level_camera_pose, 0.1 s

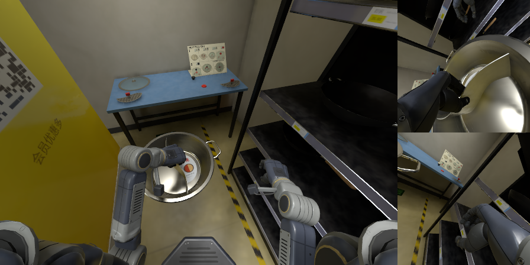R 272 549 280, 7 94 34, 18 -34 92, 30, tips 15 24 125, 21 70 125, 4 69 125, -12 70 122, -28 72 109. L -98 529 310, -16 94 30, -89 0 -45, 0, tips 16 -41 124, 21 -55 126, 5 -51 125, -13 -47 121, -27 -50 109. Base. Head 0 47. Camera 1490, 0 73 68, 100 0 0
R568637320507594534518466592030t500500500i500500500m500500500r500500500l500500500 L475632328484594530411500455000t500500500i500500500m500500500r500500500l500500500 B500500500 E500500

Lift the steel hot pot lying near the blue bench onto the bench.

R568637320507594534517466592030 Lt491477489i499515494m500505498r501505497 B548510502
